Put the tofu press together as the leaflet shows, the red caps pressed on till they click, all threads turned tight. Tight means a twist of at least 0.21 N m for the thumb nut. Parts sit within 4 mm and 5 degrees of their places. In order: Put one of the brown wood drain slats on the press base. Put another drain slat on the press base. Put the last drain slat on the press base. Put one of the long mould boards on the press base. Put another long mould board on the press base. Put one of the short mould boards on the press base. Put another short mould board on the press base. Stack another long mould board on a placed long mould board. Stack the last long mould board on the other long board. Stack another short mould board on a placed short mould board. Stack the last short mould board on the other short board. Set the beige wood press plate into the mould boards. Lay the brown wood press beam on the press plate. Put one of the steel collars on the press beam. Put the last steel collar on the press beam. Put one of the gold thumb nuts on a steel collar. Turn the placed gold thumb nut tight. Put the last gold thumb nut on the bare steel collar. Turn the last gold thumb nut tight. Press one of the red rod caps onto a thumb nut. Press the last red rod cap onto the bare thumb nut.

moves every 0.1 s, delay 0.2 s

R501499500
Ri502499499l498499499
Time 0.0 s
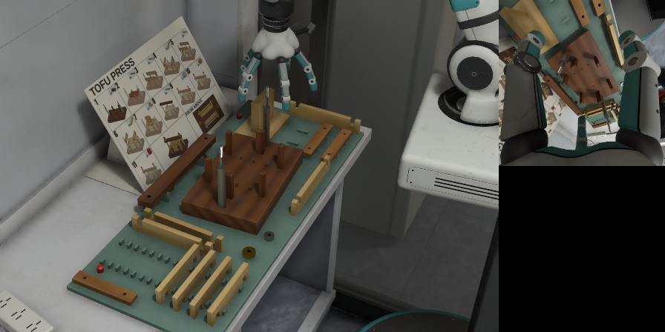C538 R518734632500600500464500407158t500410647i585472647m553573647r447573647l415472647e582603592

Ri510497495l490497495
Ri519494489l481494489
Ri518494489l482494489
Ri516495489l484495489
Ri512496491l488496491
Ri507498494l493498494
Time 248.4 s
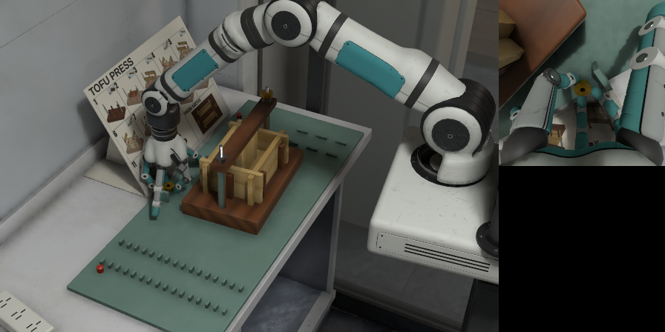C538 R455791611501600500412501548028t500480647i611464631m514518647r487518648l387463629e525662578

Rt500507495i500499500m496495496r506492496l502501502
Rt500510494i496501503m494492495r507490495l506502505
R501499500i493502506l507502506
Rm495493496r506493496l506502505
Ri494502505l506502505
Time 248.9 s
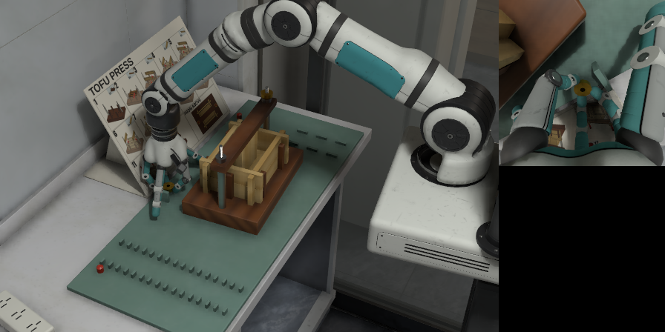C538 R455791611501600500412501548025t500481646i608465634m513517647r488517647l392465633e525662578

R501492500i495502504l506502505
R501481500i496502503m494494496l506502504
R501466500
R501452500
R502444501500498500500i498500501m494493495r506492495l505501503
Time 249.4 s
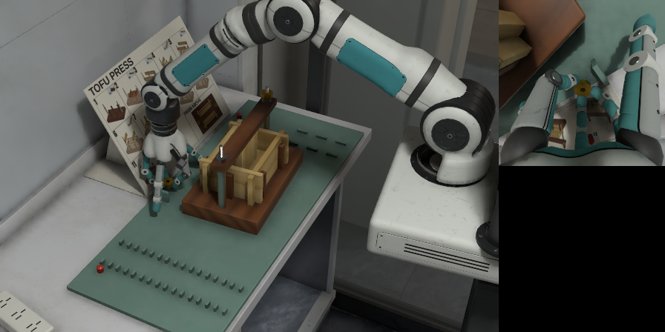C538 R455784611500600500412500548025t500481646i600468640m513518647r488517647l401468640e528657577

R504442501500496500500i497501502l506502504
R508442503500491500500t500511494m493492495r507491495
R515444505500483500500t500512493i497501502m493491495r508491494
R521454506499475500500t500513493l501500500
R526468507499470499500
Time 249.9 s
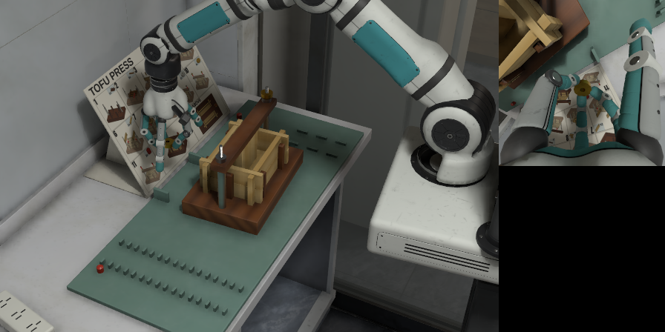C538 R458753612500600500406499534025t500481646i597469642m513517646r488516647l406470644e539639573

R528481508500467499500t500512494m492490494r508490494
R528490509500466500500l502501501
R528493508500466500500
R527493506500466499500
R525493504501466499500
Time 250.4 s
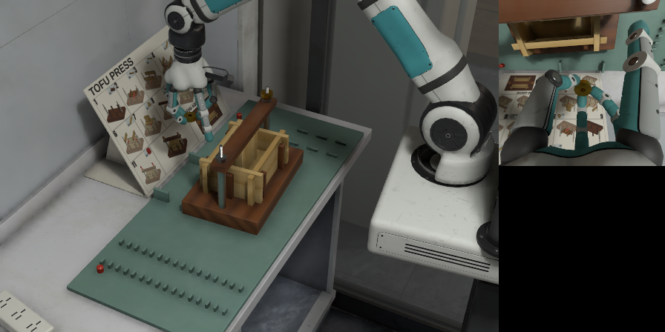C538 R473743616500600500404500472025t500481646i596469642m513517646r488517647l408470644e550629572

R523494501500467500500
R520494497500467500500
R517493494500466500500
R515493491500466500500
R513493489500466499500
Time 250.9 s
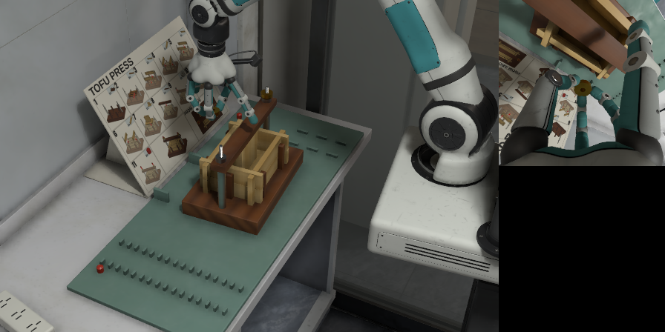C538 R484740615500600500440500420024t500481646i596469642m513517646r488517647l409471645e558623569

R510494485500466499500
R507494482500466500500
R505493479500467500500
R503493476500467500500
R501493474500466500500
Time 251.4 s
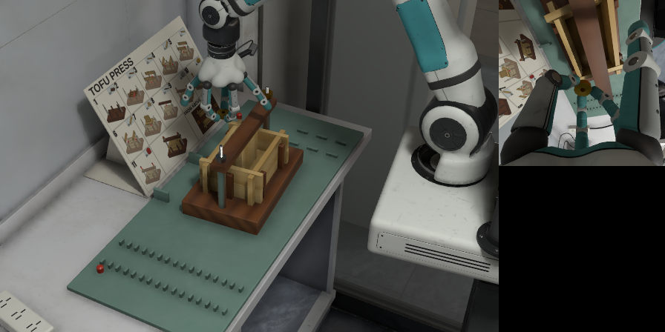C538 R489736607500600500501500400024t500481646i596469642m513517646r488517647l409471645e564619564

R500493472500466500500
R500494472499467500500
R500495473499468500500
R499497476500471500500
R500500479500475500500
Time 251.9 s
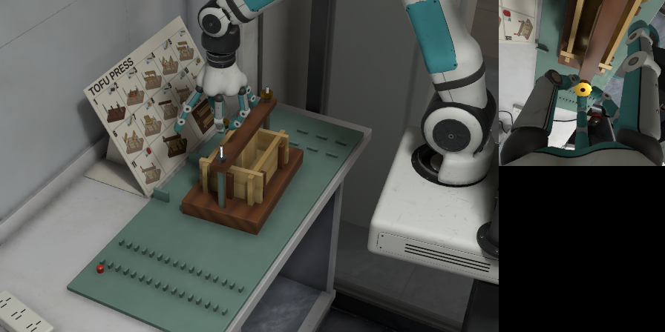C538 R488733591500600500560500420025t500481646i596469642m513517646r488517647l409471645e567616557

R500504485499481500500
R500508492499489500500
R501509497500495500500
R502504499t500510495m493492495r508492495l502500500
Rt500508496m494494496r507494496
